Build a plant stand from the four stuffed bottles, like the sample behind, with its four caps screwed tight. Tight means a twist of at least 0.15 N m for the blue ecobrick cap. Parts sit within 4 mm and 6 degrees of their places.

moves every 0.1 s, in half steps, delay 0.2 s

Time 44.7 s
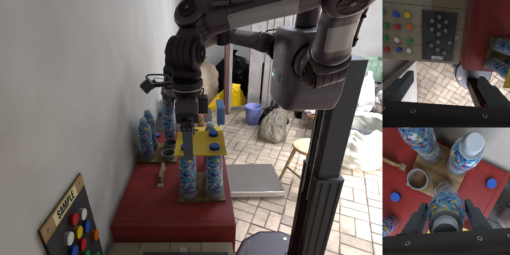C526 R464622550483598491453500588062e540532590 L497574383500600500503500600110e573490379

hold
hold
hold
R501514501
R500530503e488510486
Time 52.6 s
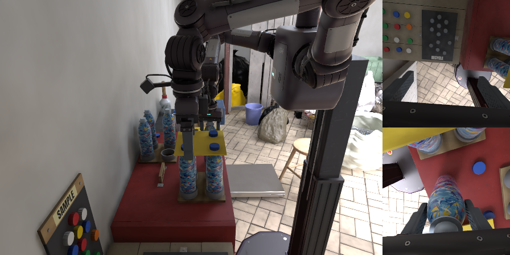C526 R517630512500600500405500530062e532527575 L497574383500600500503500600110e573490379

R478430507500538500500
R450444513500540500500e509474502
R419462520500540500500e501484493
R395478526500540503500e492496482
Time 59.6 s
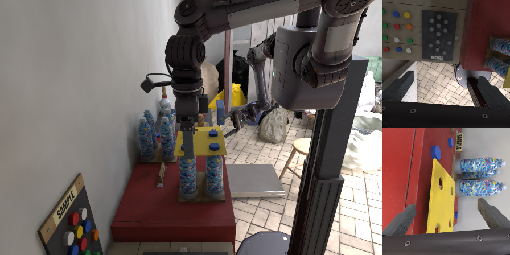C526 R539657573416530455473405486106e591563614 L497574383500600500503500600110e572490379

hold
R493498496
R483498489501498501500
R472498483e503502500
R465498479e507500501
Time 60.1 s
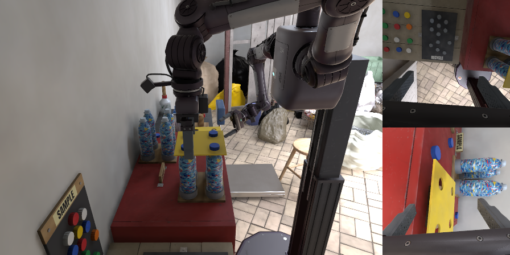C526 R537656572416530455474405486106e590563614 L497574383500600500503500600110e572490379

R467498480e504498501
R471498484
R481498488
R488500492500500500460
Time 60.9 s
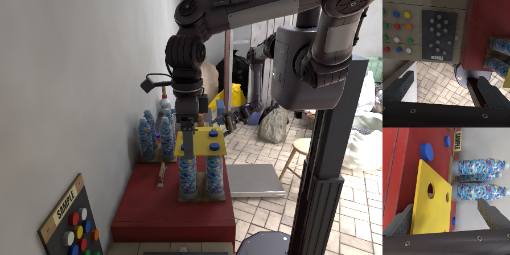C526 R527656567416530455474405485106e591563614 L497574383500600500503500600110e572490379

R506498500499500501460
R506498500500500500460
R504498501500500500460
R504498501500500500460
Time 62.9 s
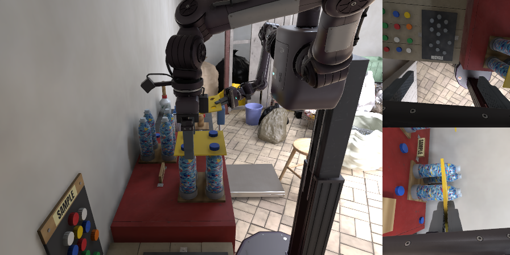C526 R522610563413516453486401493005e608532617 L497574383500600500503500600110e572490379

R406444443495500512500
R401460442495500512500
R398472439495500512500
R397486438495500509500
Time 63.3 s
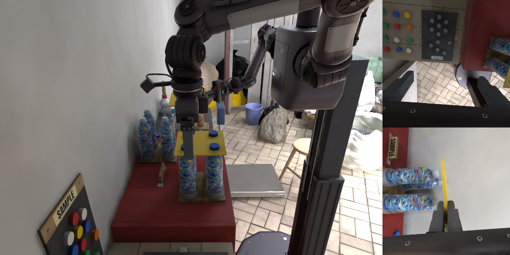C526 R503600552413508452493400496005e603539618 L497574383500600500503500600110e572490379

R397498438496500507500
R404512442496500507500e407574477
R414526448e411566470
R435538459500500503500e426556468
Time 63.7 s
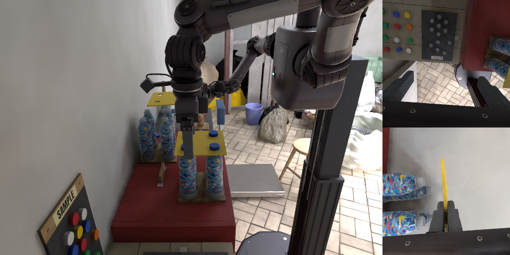C526 R480599539413501451499400500005e586555616 L497574383500600500503500600110e572490379

R456544471
R477542484
R491534495
R500518500
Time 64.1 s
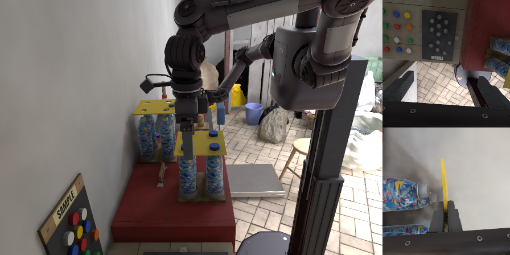C526 R469609532413501451499400500005e574565610 L497574383500600500503500600110e573490379

R503506500
hold
hold
hold
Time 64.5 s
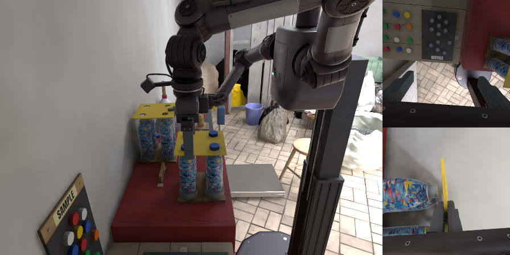C526 R469611532413501451499400500005e573567609 L497574383500600500503500600110e573490379

hold
hold
R504496501
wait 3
R499500501500502503500
R497504503
R499508501
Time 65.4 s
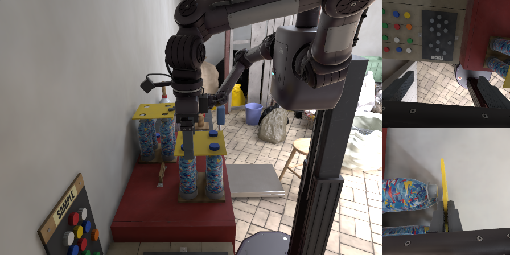C526 R469611532412500452500400500005e573567609 L497574383500600500503500600110e573490379

R501508501
R503512500
R503516500500500503500
R503518500
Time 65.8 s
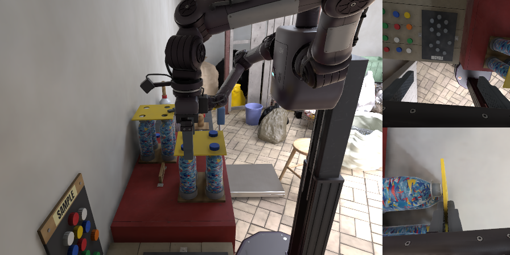C526 R468613532412500452500400500005e572568608 L497574383500600500503500600110e573490379

R503516500
R503512500
R504506501
R504502501
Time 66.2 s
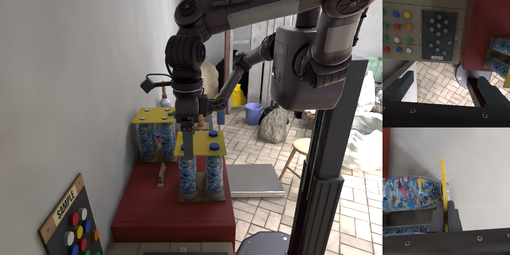C526 R468617532412500452501400500005e572571606 L497574383500600500503500600110e573490379

hold
hold
R501500501500500500520
hold
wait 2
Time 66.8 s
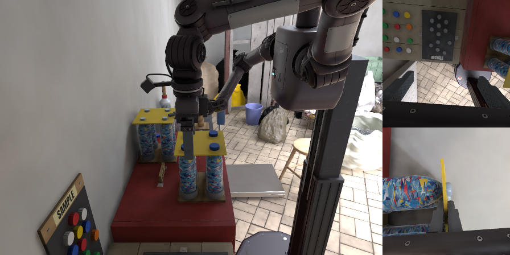C526 R468618532412499452501400500005e571571606 L497574383500600500503500600110e573490379

hold
R503498500
R509498502501500499500
R519500509506500497500
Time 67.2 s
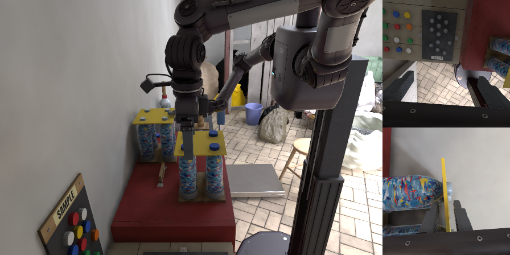C526 R468618532412500452501400500025e571571606 L497574383500600500503500600110e573490379

R529500516515500495500
R538502518527498492500
R538508518538496486500
R535516516549494482500
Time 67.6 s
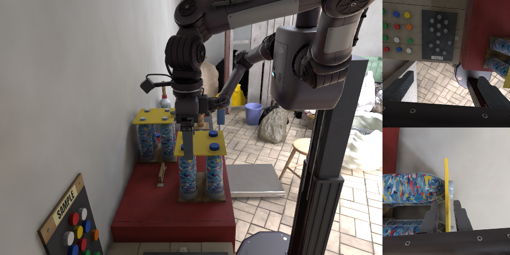C526 R473618535413509452496401488025e576566610 L497574383500600500503500600110e573490379

R534524510554490479500
R537536501557486476500
R544544497557482476500
R555552496556478475500
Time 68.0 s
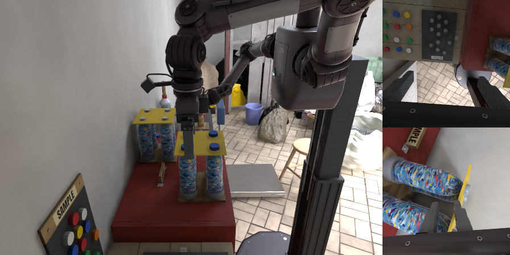C526 R481624537420540456484415450025e581556615 L497574383500600500503500600110e573490379

R565558497553476475525e487488499
R572560498550474472500e477492495
R574562500548470471500
R575560501547466470500
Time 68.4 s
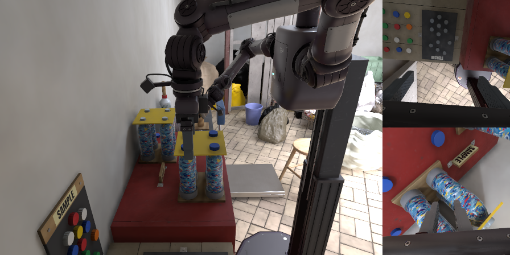C526 R496638536440573468484449415025e580553615 L497574383500600500503500600110e573490379

R572556501543466469500
R568550503541464467500
R563546506538462464500
R557540506534462463500
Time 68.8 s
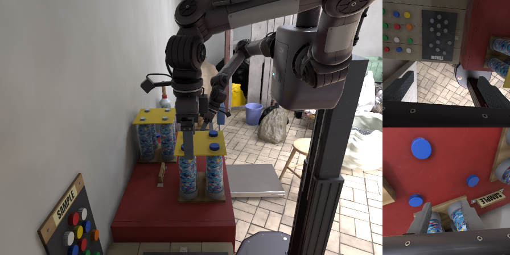C526 R509649537463591480499478402050e570555611 L497574383500600500503500600110e572490379

R550532505530464465500
R541526505524468468500e432508453
R533520503517474475500
R524516503511484483500
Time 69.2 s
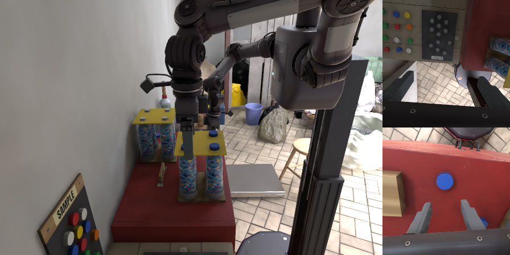C526 R520656538491599495523498403050e556558603 L497574383500600500503500600110e573490379

R517510502504492490500
hold
R504502501501500499500
hold
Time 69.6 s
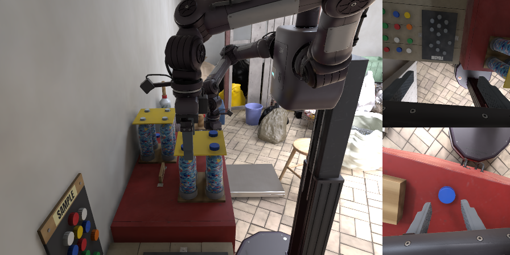C526 R523659538499600500531500405050e552559599 L497574383500600500503500600110e573490379

R500500500500500500500
R500508500
R501522499
R503536500
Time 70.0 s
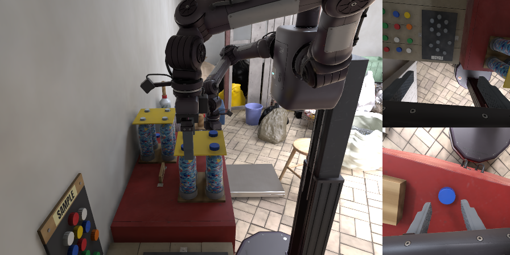C526 R523660538500600500531500405050e551559599 L497574383500600500503500600110e573490379

R501544499
R501540499
R501530501
R503520503
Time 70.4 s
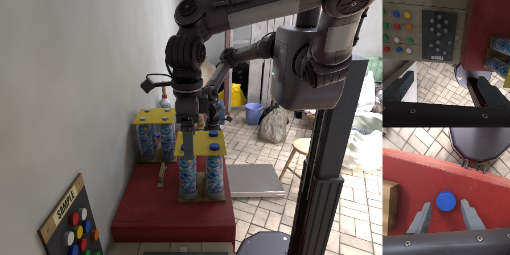C526 R523668537500600500531500405050e551563596 L497574383500600500503500600110e573490379

R501514501
R503508500
hold
hold
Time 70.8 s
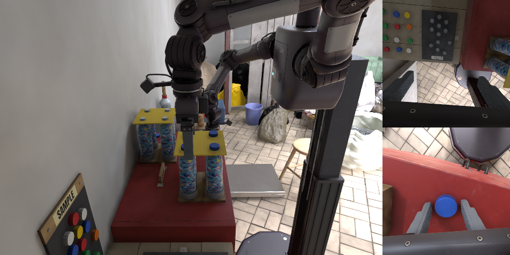C526 R523672538500600500531500405050e551565596 L497574383500600500503500600110e573490379

R501498501500500500472
hold
hold
hold
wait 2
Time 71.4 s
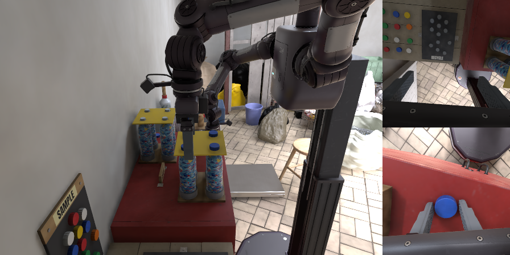C526 R523672538500600500531500405036e551565596 L497574383500600500503500600110e573490379

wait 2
R501486501
R501468501500498500500
R500450500500490500500
R499434499500480500500
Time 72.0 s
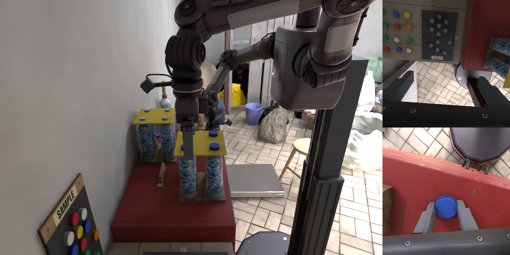C526 R522669538500600500532500405036e551563596 L497574383500600500503500600110e573490379

R488414495500464500500
R476398491500450500500e480448498
R460394488500442500500e467428486
R445396482501438499500e458412475
